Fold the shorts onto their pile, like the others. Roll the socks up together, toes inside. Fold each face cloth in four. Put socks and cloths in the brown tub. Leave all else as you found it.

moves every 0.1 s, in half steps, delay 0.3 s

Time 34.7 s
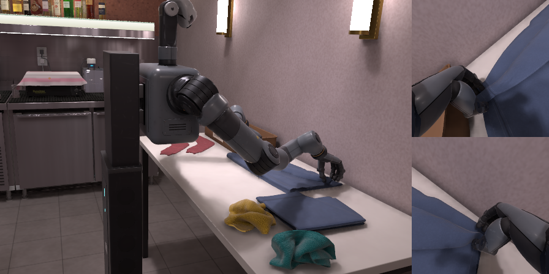C514 R633631615516598507591482538028t517525623i525568624m506569624r485569621e546586533 L565631702500600500407500462027t517475624i525432625m506431625r485431621e453584683

R503484501 L513484504
R500474500 L513474503
R500464500 L512464501
R500456500 L509456500
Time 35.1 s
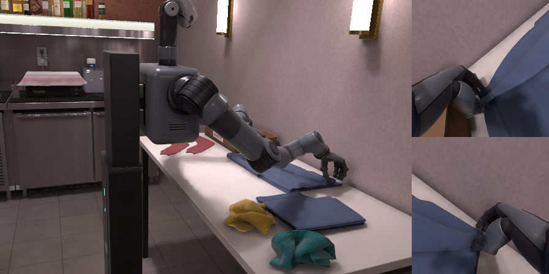C514 R637630617519598508590479538028t517524623i525569624m506569624r485569621e547585535 L570630704500600500407500462028t517475624i525431625m506431625r485431621e457583683

R499454498 L507454501
R499470498 L504470500
L502488499
R500500500
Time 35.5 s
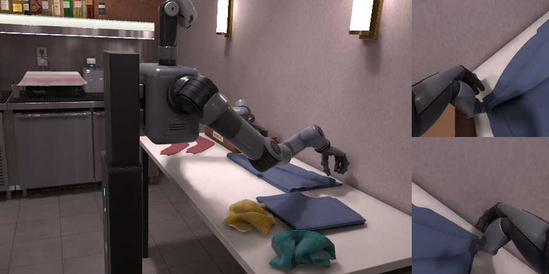C514 R637622617520598508590479537028t517524623i525569624m506569624r485569621e548584534 L572622704500600500407500462028t517475624i525431625m506431625r485431621e459581684

hold
R495500503t500503500i500498500m500498500r500497500 L500500496498498501500t500498500i500502500m500503500r500502500
R471500514499496503500t500504500i500499500m500499500 L503500470500494500500t500495499i500503499m500502499
R446502527497492508500t501512498i500494499m500497500r500495500 L505502444500492500500t500498500i500503500m500502500r500502500
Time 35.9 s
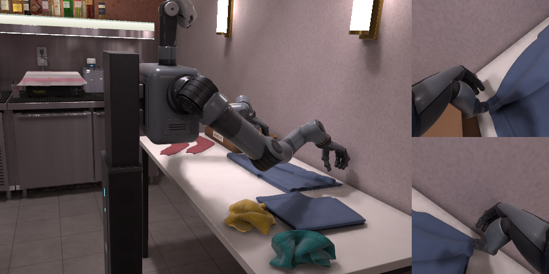C514 R637619617519598508590479537028t517524623i525569624m506569624r485569621e549583533 L573618704500600500407500462028t517475624i525431625m506431625r485431621e460580685

R436502532496490509500t500503500i500497500m500496500 L507504434502490499500t500496500m500501500r500504500
R437504531496488509500t500504499m500498500r500496500e496506500 L507504434502488499500t501488497i499507498m500503499r501506500
R446508527496488509500t501512496i499493498m500496498r500497500 L506506441500488500500t500497500i500504500m500504500r500504500
R454508523496490509500t500501501i500497500m500496500r500495500 L505508448500490500500t500498500i500504500m500505500r500505500
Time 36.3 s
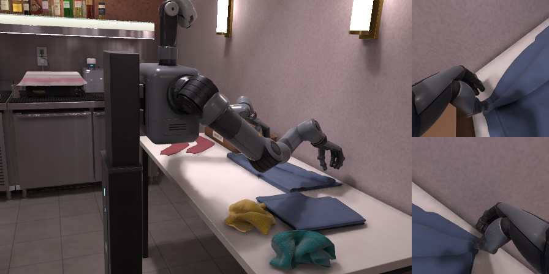C514 R633619619518598508590481539024t517527623i525567624m506568624r486567621e547584534 L573619700500600500408500460023t517473623i525433624m506433624r486432621e461582684

R459508521495490512500i500497501 L505508457500490500500t499501502r500504500
R468508516496490509500t499496503r500497500 L503510462500490500500t500499501i500504500m500504500
R475510513496490506500t499500501i500497501m500496501 L505512470500492500500t500497500m500504500
R480514510t500507498i500496499m500498500 L505514475500494500500t501493498i500504499m500503499
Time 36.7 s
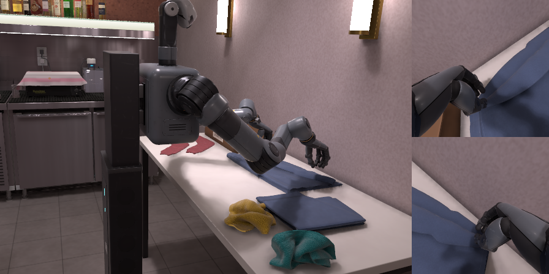C514 R619620626510599505587489548007t518539621i525560623m506563623r486562621e546586534 L575620685501600501413501451013t517467623i525438624m506437624r486438621e463587679

R484516508499494503500t500501500i500498500 L504516478t500498500i500501500m500501500
R486520507m500499500 L503520479500498500500t500494498i500503499m500501499
R487524506500496500500t500498501m500499500 L503524483500498500500t501488496i499507498m500503499e501506493
R489526505500494500500 L502526486t500499500i500501500m500500501e502504495
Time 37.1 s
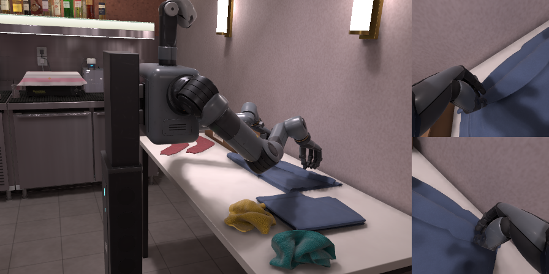C514 R613622628505600503584494553009t517534624i525560625m506560625r486559621e546586536 L576622679501600501416501446008t517466623i525442624m506441624r486441621e465590676

R493528504499494503500 L502528490500498500500t501496499i500502500m500501500
R496528502499496503500 L501530493500496500500t500507502i500496501m500499501
R498518501 L500520496
hold
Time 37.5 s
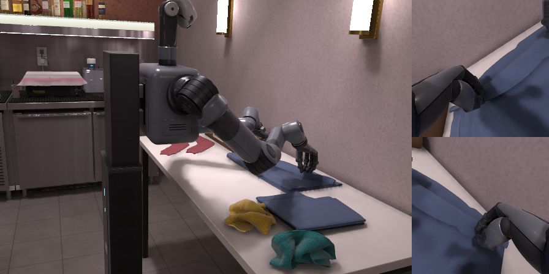C514 R610628630504600503582495557007t517535624i525558625m506559625r486559621e544588536 L576627674501600501417501445000t517457621i524445623m506443623r486441621e466591674

hold
hold
hold
hold
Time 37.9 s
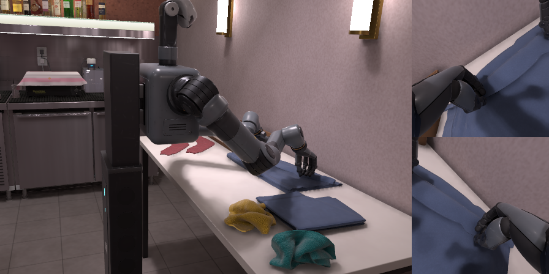C514 R609632630503600502581497559007t517536624i525558625m506559625r486559621e544588536 L577632673501600501418501443005t517463623i524442624m506442624r486441621e466592673

R499500498
L500500500
R500502500
hold
L500502500
hold
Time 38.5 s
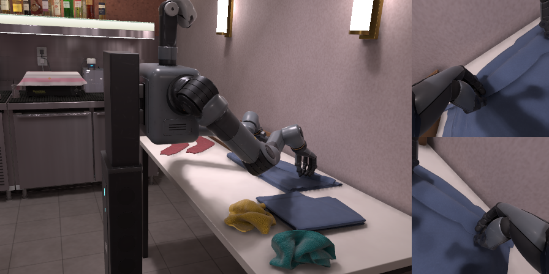C514 R609632630503600502581497559007t517536624i525558625m506559625r486559621e544588536 L576632673501600501418501443006t517464623i525442624m506442624r486441621e466592673

hold
L500500500
R500502500
hold
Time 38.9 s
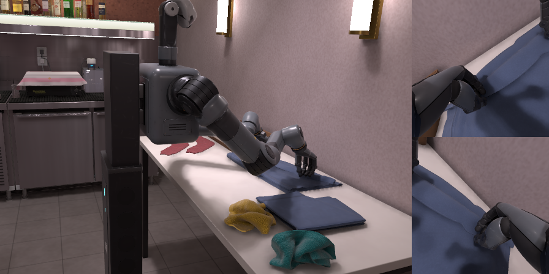C514 R609632630503600502581497558007t517536624i525558625m506559625r486559621e544588536 L576632673501600501418501443006t517464623i525442624m506442624r486441621e466593673

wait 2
L500502500
R500502500 L500504500
R500506500 L500504500
R500506500 L500504500
R499504498 L500504500
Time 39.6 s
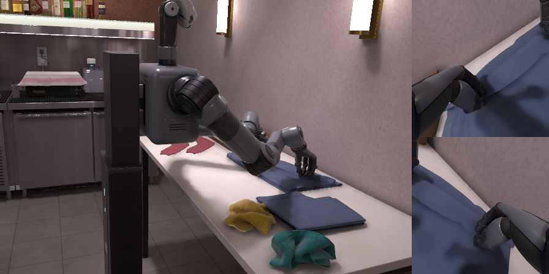C514 R609632630503600502581497559007t517536624i525558625m506559625r486559621e543588536 L577632674501600501418501443006t517464623i525442624m506442624r486441621e466593673

hold
R500502500 L499502498
Ri500500499
L500502500
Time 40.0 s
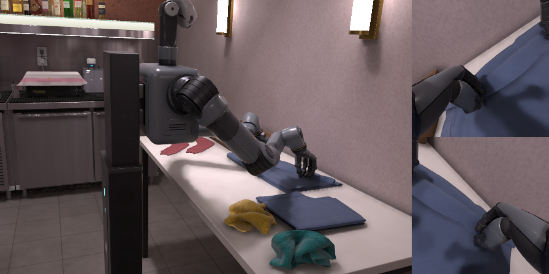C514 R609633630503600502581497559007t517536624i525558625m506559624r486559621e543588536 L577633674501600501418501443006t517464623i525442624m506442624r486441621e466593672

Ri500500499
Rm500499500
R500502500
Li500500501
Ri500499501
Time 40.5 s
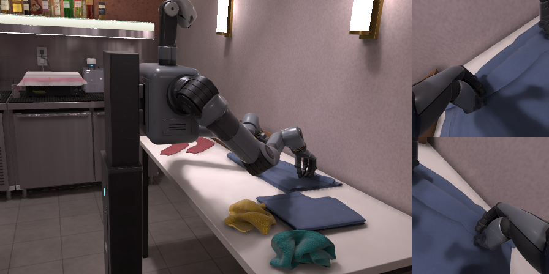C514 R609633630503600502581496558006t517536624i525558624m506558624r486559621e543588536 L577633673501600501418501443006t517464623i525442624m506442624r486441621e466593672

hold
hold
L500502500
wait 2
R506502504m500500501 L506500504
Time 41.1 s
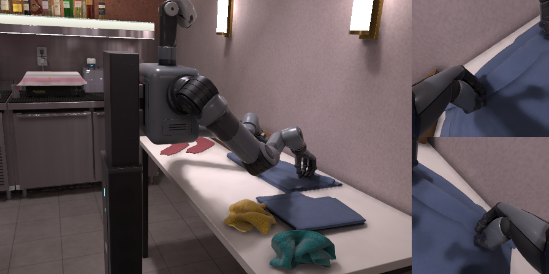C514 R609633630503600502581496559006t517536624i524558625m506558624r486559621e543588536 L577633673501600501418501443005t517464623i524442625m506442624r486441621e466593672

R513502507 L513500509i500500499
R514500511i500501500m500501501 L515502512
R514500511 L515502512
R514500511i500502500m500502500 L516500510
R513502509i500502500 L516500510i500498501
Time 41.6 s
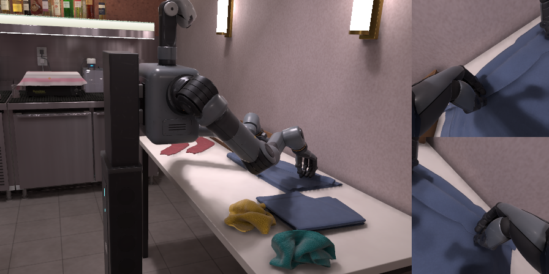C514 R611633631503600502581496559005t517536624i524557625m506557625r486559621e544588538 L578633675501600501418501443005t517464623i524443624m506442624r486441621e467593672

R516500510m500502500 L514500511
R516500510i500502500 L514500511m500499501
R513502509 L514500511
R513502509i500502501 L514502511
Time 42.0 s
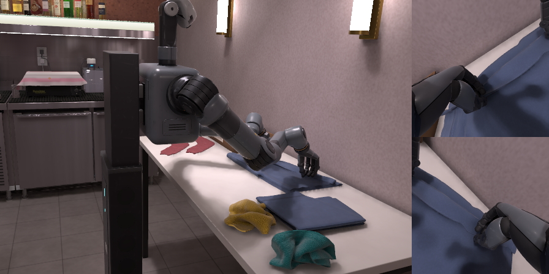C514 R613633634503600502581497559006t517535624i524557624m506558625r486559621e545586541 L581633677500600501418501443005t517464623i524442624m506442624r486441621e470592672

R514500511 L516500510
R514500511 L514502511m500499500
R514502511 L514502511
R513502509 L514500511
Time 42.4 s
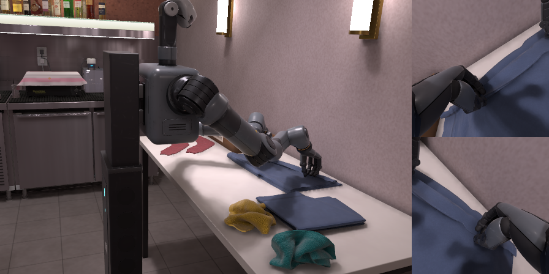C514 R616633636502600502581497559007t517535624i525559624m506558624r486559621e545583545 L584633679501600501418501443006t517464623i525442625m506442625r486441621e473591672

R509500504 L510500506
Ri500501500 Lt500500501
Li500501500m500498501
hold
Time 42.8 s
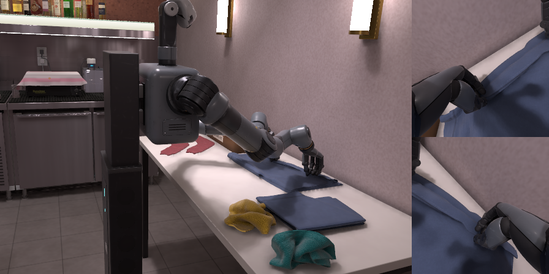C514 R619633638502600502581497559007t517535624i525558625m506558624r486559621e546580549 L587633681501600501418501443006t517464623i525441625m506442624r486442621e476590672

hold
Lm500499500
R503502501 L501502502
R505502502499502498500i500501501 L505502502
R508502503501502497500 L509502504t500500499
R509502504501504497500 L512502505
R511502504502504499500 L512502505499500498500
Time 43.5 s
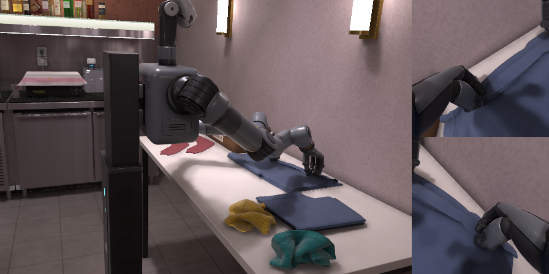C514 R620633638503600502581496558006t517536624i525558624m506558624r486559621e546580549 L588633681501600501418501443006t517465624i524442625m506441625r486442621e476590672

R511502504502504499500m500500501 L512500505m500501500
R510502502501504497500 L510500506502500499500m500501500
R510502502501504497500 L512500505i500499500
R511502504501506497500i500502500 L511500504
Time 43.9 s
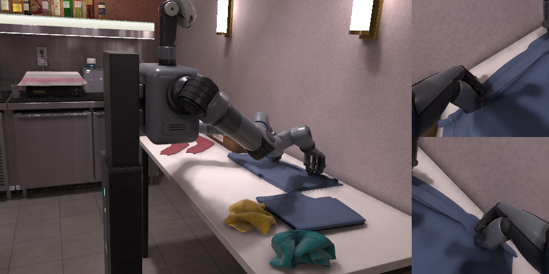C514 R621633638504600503582495557006t517536624i524557625m506558624r486559621e546579550 L590633682501600501418501443007t517465623i524442625m506441625r486442621e478589671

R513502503 L511500504t499499500
R510502502501504497500 L511502504
R510500502502504499500m500501500 L511502504
R508500503502504499500 L511500504t501500500
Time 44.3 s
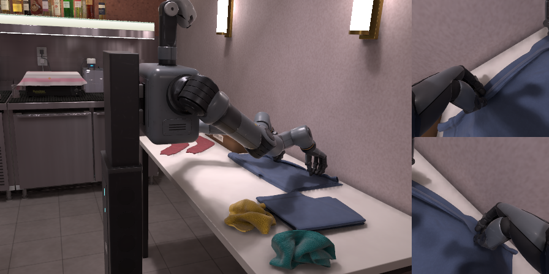C514 R624633639506600504584493553006t517535624i525558625m506558625r486559621e546578552 L592633683501600501418502443007t517465623i525442625m506442625r486442621e480588671

R511500504501504497500 L512498505
R511502504501506497500i500499500m500501500 L512500505501500497500
R511502504 L510502506
R509500504501504497500 L509500504
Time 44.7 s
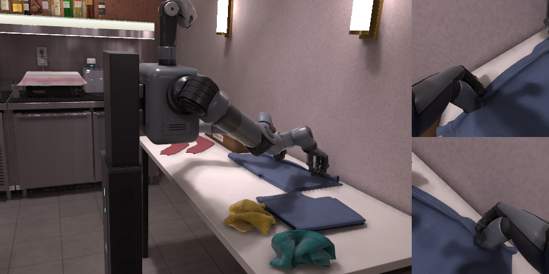C514 R625633640507600504586492551007t517535624i525559625m506558625r486559621e546577554 L594633684501600501418502443006t516465623i525441625m506442625r486442621e482588670

R510500502501504497500 L511500504t500499500
R510502502501504497500r500500499 L511500504
R511502504502504499500 L512500505
R509500504502504499500 L510502506
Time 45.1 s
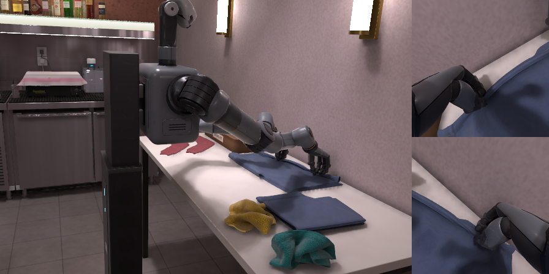C514 R628633640509599505587490548007t517535624i525559625m506558625r486559621e545575557 L597633685502600502418503443007t517465623i525441625m506442625r486442621e484587670

R508500503501506497500r500500501 L511500504
R510500502m500499500r500500501 L511500504
R510502502501504497500 L511500504
R508502503501504497500 L509500504
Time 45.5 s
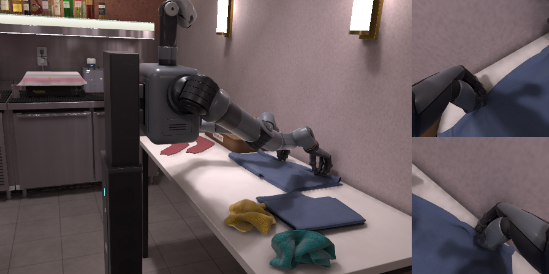C514 R630633641511599505589488545007t517535624i525559625m506559625r486559620e545573560 L599633687502600502418503443006t517464623i525441625m506442625r486442621e486586669

R510500502501504497500t500501499 L509500504501502497500
R507500501 L506500504
L503500501500500500500
hold
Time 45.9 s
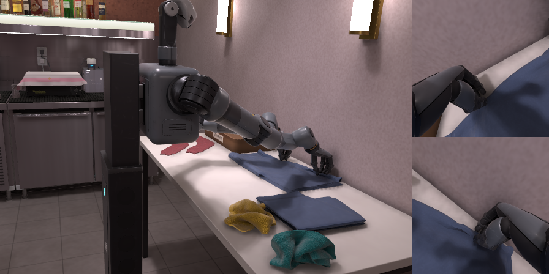C514 R632633642513599506590486542007t517535624i525559625m506558625r486559621e544571564 L601633687503600502417503444006t517464623i525441625m506442625r486442621e489585669

R502500499
hold
hold
R494484496m500501500 L497482499500506500500t500501500
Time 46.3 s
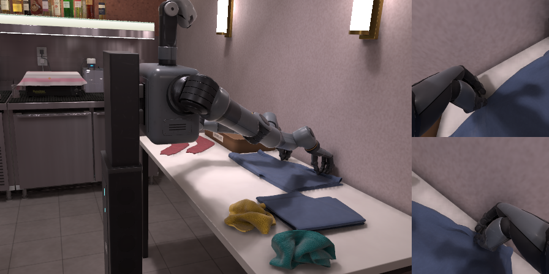C514 R633633642513599506590486541007t517535623i525559625m506558625r486559621e543570566 L602633688503600502417504444006t517464623i525441625m506442625r486442621e489585669

R489464492500496500500r500501500e525528438 L496464496500512500500m500499500r500499500
R485456488500494500500 L494456492500514500500
R479460488501492502500t500497501i500503500m500503500r500503500 L494458487500516500500t500503500i500497500m500497500r500497500
R475466490501486502500 L493464490501520502500m500497500e488484524
